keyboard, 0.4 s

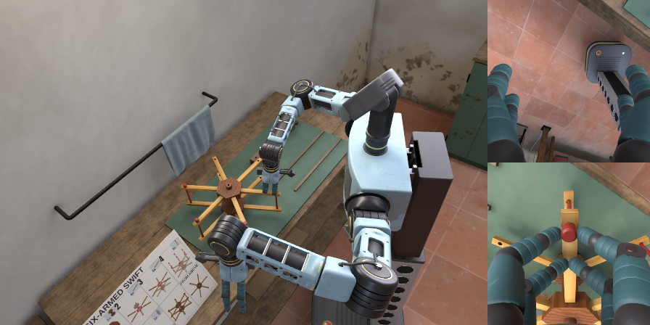R -30 1212 973, -7 100 2, -17 1 -98, 13, tips 19 -14 131, 19 15 131, -19 7 129, -19 -8 128. L -115 921 447, 0 100 0, 17 0 99, 112, tips 19 66 131, 19 -66 131, -19 -66 131, -19 66 131. Base. Camera 1404, -8 73 68, 99 11 0

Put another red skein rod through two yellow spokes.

R> a4 r27 w5 q3 z8 thumb 0 -6 0 index 0 5 0 middle 0 9 2 ring 0 -10 2
